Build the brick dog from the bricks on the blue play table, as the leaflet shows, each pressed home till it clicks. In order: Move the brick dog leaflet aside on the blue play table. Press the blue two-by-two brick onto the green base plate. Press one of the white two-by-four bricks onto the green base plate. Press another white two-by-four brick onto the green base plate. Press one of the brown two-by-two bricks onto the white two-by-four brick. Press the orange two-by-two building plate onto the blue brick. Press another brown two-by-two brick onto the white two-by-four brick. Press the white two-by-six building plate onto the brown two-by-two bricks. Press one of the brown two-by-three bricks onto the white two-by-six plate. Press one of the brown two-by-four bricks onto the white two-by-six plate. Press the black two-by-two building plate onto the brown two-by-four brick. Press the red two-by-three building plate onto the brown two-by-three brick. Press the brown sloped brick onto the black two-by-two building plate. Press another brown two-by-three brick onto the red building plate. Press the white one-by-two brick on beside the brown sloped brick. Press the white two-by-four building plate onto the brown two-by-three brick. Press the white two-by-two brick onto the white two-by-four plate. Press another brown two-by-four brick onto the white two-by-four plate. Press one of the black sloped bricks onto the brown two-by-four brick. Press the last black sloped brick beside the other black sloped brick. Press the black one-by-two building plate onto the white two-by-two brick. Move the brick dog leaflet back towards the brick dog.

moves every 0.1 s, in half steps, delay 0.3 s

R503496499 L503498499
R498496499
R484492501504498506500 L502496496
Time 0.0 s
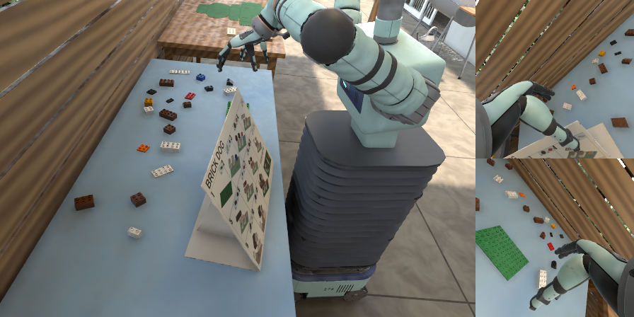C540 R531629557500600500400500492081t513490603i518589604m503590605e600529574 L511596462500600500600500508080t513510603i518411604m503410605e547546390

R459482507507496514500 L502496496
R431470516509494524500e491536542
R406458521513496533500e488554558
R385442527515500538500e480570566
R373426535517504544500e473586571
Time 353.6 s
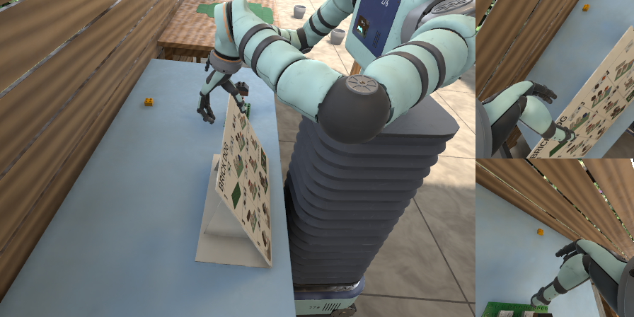C540 R495628518500600499414500551058t513491604i513587605m505537562e574603549 L506597398542590492589457485075t512504604i518416605m503416605e550553336

L534508401503500517500
L534508401503500517500
L533508403502500519500
L535508404504500520500
L536508402504500520500
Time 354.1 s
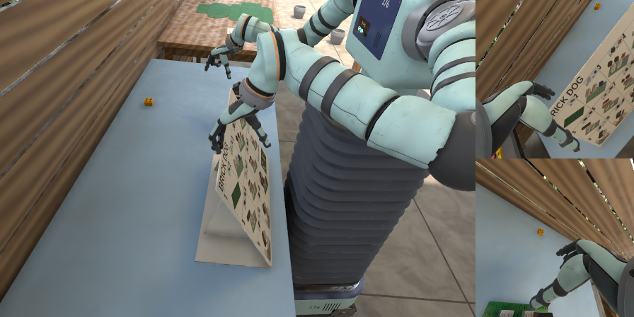C540 R495627518500600499414500551061t513489603i513589604m505537562e574603549 L515599371526596496595474484080t512511603i518411604m503410605e580549318

L536510402502500519500
L534512405503500517500
L529516412504500515500
L526522417504500515500
L521530433501498512500
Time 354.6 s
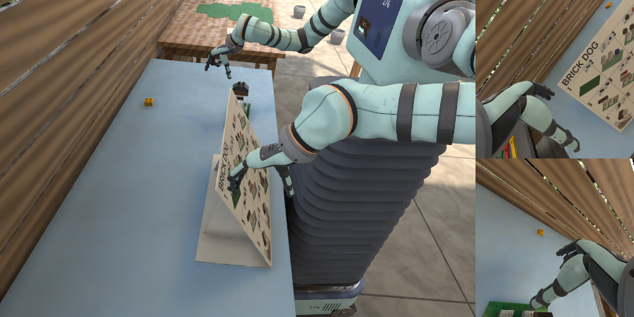C540 R495627518500600500414500551061t513489603i513589604m505537562e574603549 L524603344508600498598492483080t512511603i518411604m503410605e604523316

L515534454
L509528476501500503500
L505518489
hold
hold
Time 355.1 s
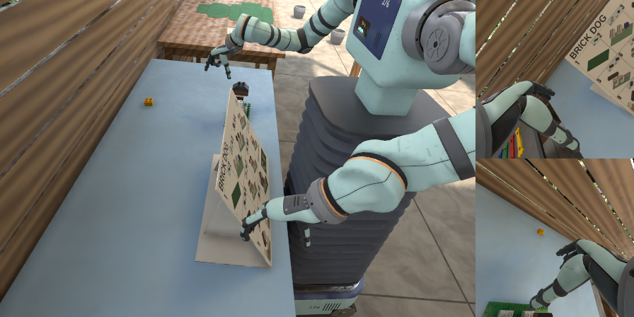C540 R495628518500600500414500551061t513489603i513589604m505537562e574603549 L528611328500600500599500483080t512511603i518411604m503410605e605518318

L503496504
hold
hold
L502496501
hold
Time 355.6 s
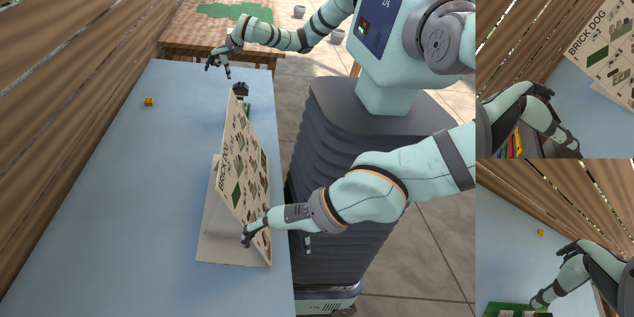C540 R495628518500600500414500551061t513489603i513589604m505537562e574603549 L529613328500600500599500483080t512511603i518411604m503410605e605519318

hold
hold
hold
hold
hold
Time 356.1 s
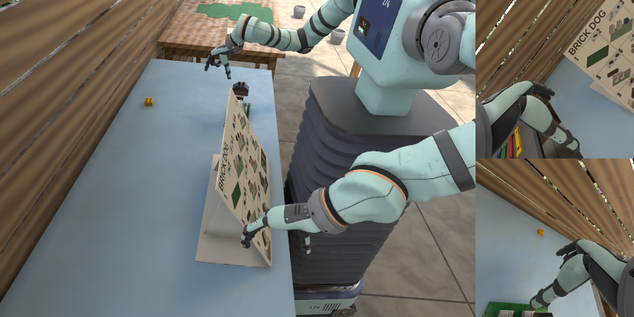C540 R495627518500600500414500551061t513489603i513589604m505537562e574603549 L529613328500600500599500483080t512511603i518411604m503410605e605519318

hold
hold
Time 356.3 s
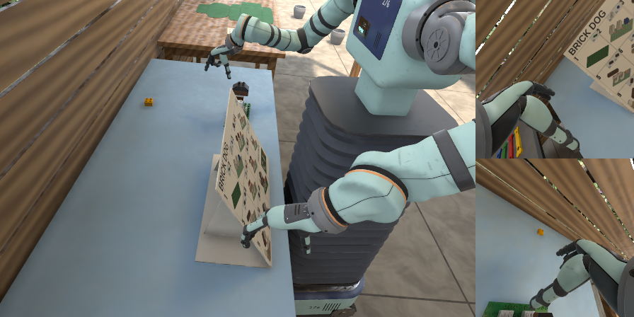C540 R495627518500600500414500551061t513489603i513589604m505537562e574603549 L529613328500600500599500483080t512511603i518411604m503410605e605519318

hold
hold
hold
hold
hold
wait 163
done
